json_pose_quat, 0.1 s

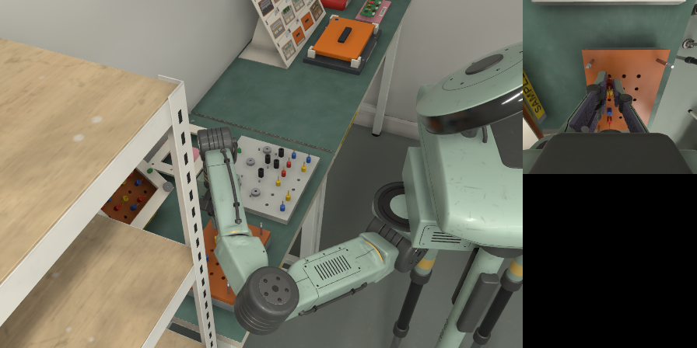R 621 -101 77, 0 0 -100, -94 33 0, 10. Base. Camera 451 755 1094, 6 -71 -71, -100 -8 0
{"arm": {"position": [0.621, -0.101, 0.077], "rotation": [0.002, 0.580, -0.815, -0.001], "gripper": 0.010}, "base": [0.000, 0.000, 0.000]}

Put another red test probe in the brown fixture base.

{"arm": {"position": [0.621, -0.101, 0.067], "rotation": [0.002, 0.580, -0.815, 0.000], "gripper": 0.000}}
